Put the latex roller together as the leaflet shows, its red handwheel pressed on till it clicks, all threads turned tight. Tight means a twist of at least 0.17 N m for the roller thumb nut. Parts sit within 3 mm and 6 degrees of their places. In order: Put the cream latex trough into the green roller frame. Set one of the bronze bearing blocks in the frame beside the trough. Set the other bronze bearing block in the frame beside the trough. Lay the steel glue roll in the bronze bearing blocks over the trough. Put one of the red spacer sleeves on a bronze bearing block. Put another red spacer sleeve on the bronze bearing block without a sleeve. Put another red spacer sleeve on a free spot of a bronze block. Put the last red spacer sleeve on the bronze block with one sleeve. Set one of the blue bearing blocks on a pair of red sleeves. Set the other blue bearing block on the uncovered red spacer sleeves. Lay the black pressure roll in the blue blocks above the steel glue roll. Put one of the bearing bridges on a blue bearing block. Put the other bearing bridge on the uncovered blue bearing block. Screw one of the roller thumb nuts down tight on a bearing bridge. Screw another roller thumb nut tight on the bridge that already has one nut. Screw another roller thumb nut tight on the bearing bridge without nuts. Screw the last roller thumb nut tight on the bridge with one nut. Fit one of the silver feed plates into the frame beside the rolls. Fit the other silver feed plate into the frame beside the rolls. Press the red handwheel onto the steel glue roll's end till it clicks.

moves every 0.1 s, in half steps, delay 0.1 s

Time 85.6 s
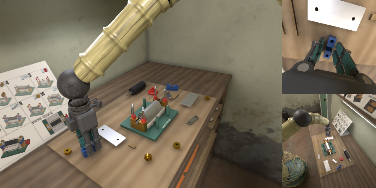C529 R451600356500600500570500429036e547471376

hold
R502500498500500500473
hold
R500500500
hold
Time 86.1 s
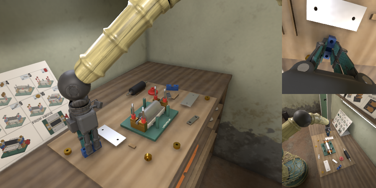C529 R452600356500600500570500429020e547471376

hold
hold
R502478500500502500500
R508456504500508500500
R531440515500528500500
R557436527500550500500e546422508
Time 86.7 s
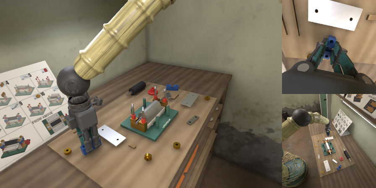C529 R453594357499600500566500425020e551463376

R570434537500566500500e556412504
R576434539500572498500e558412497
R578436539500572496500e560416491
R578436539498572498500e561416485
R578438539498574498500e561420481
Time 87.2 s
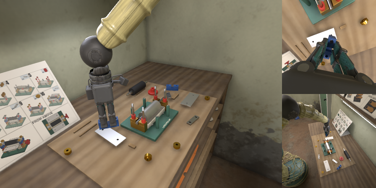C529 R472577367499600500509500400020e567439375

R576438539500574498500e561426477
R574440539500570498500e559432473
R569450535500562498500e551444472
R547482524500544498500
R524516511500524498500
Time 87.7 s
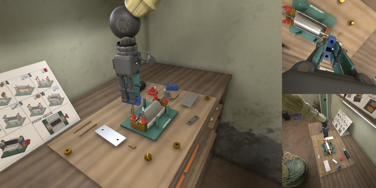C529 R492562378499600500448500414020e582423369

R506526504
R500516502500502498500
hold
hold
R500500500
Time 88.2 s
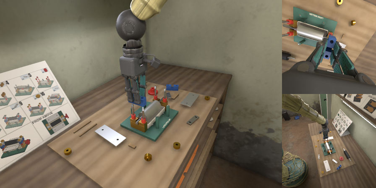C529 R494566379500600500443500418020e580424369

hold
hold
hold
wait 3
R500506498
R500512498502502502500
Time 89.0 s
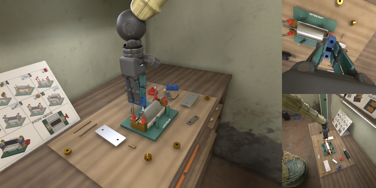C529 R494567379500600500443500418020e579425369

R500516500
R500516500
R500528498
R500538498
R500528498
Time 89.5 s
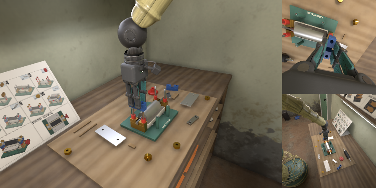C529 R494574379500600501442500419020e576428369

hold
R500498498
hold
hold
hold
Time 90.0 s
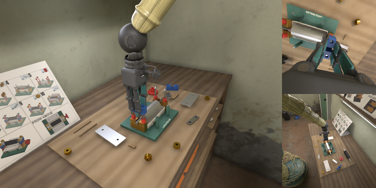C529 R494575379500600501442501419020e575428369

R500518500
R500534498
R500534500
R498518500
R500506498
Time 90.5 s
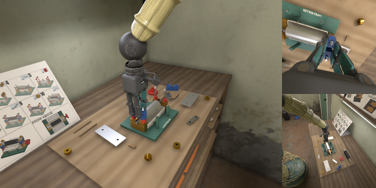C529 R493581379500600501442500419020e572432369

hold
hold
hold
R500500498500500500510
R500500498500500500507
hold
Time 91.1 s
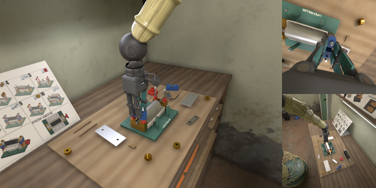C529 R494581379500600501442501418025e571432369

hold
hold
hold
R500480500
R502456502
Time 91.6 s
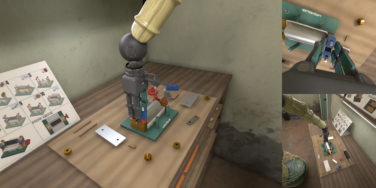C529 R493580379500600501442500418027e572431369

R508432508500498500500
R513420521500496500500e555462516
R528442549500494500500e556474541
R543474576498490500503e552488556
R550500588498488500500e547500562
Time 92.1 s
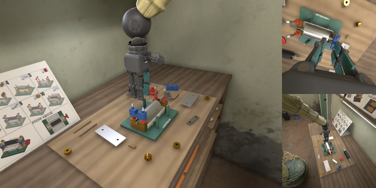C529 R499565389499600500446500416029e586423376

R552510590500488498500e545508564
R552510588502488498500
R552510590502488500500
R552510590500486500500
R552512590500486500503
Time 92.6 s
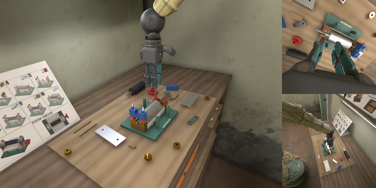C529 R513567414499600500457500410030e598426394

R550512590500488498500
R550510588502488498500e547520558
R552510588502488500500e552520556
R552510590500488500500e550522552
R552512590500488498500e548526550
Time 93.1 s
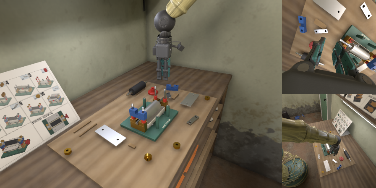C529 R527571439500600500468499405033e612432410

R550514588502488498503e548528548
R550520586502488500500e542530546
R547532580502488500500e534536546
R537554562502490500500e514544541
R524572541
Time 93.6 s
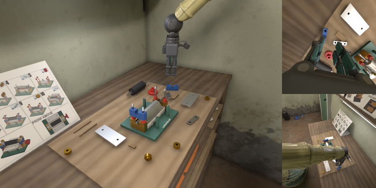C529 R540579462500600500479500402036e622442423

R511566521500498500500
R502544504
R500526496502500500500
R500514496
hold
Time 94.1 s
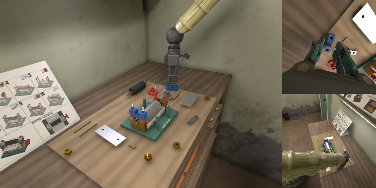C529 R541591464500600500480500402036e618448427

hold
hold
hold
hold
hold
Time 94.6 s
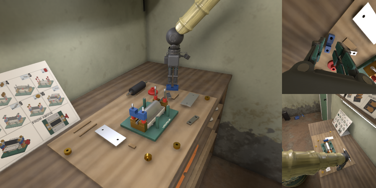C529 R541591464500600500480500402036e618448427

R498516498
R498530496
R498536498
R500530498
R500520498
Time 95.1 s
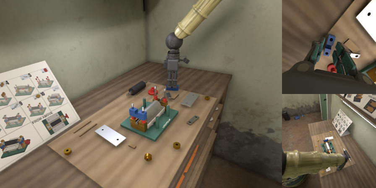C529 R541598464500600500480500402036e615452428

R500510498
R500504498
hold
R502500500500500500474
hold
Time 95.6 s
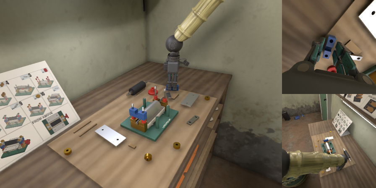C529 R541600464500600500480500402035e614453428

R500498498
hold
hold
hold
R500480498500502500500
R496460494
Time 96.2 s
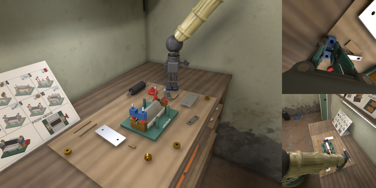C529 R541599464500600500480500402020e615452428

R485446469500506500500e507466480
R474442445500512500500
R467442430500516498500
R465444424500518498500
R465446422500518500500
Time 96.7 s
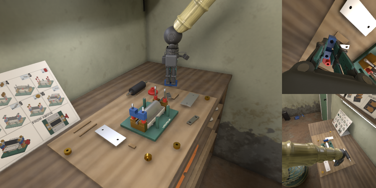C529 R535585452500600500470501405020e612439417

R465448422498518500500
R463448422498516500500e482458449
R463448422500516500500e482460447
R463446420500518500500
R463446422498518500500
